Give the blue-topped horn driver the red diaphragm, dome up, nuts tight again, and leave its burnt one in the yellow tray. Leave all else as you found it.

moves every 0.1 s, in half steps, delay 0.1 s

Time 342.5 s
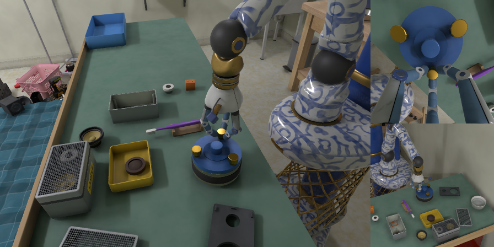C541 R520611372500600500449500586018t500483646i515509646m486509646e584509401

R500500500500558500500
R500500500500558500500
R500500500500556500500
R500500500500556500500
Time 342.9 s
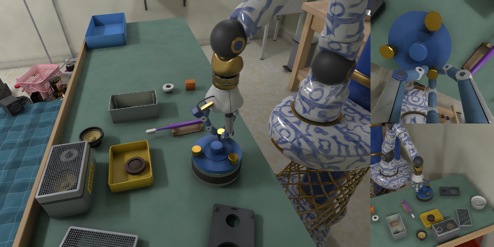C541 R520611372500600500489500599018t500483646i515509646m485509646e584509400

R500500500500558500500
R500500500500558500500
R500500500500556500500
R500500500500556500500
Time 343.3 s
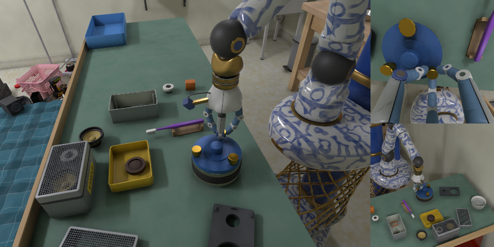C541 R520611372500600500531500595018t500483646i515509646m486509646e584509399

R500502500500558500500
R500502500500558500500
R500500500500556500500
R500500500500556500500
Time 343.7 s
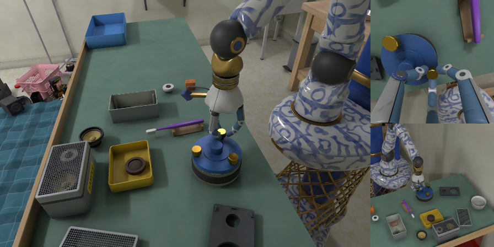C541 R520611372500600500568500573018t500483646i515509646m486509646e585509399

R500502500500554500500
R500502500500534500500
R500500500500512500500
hold
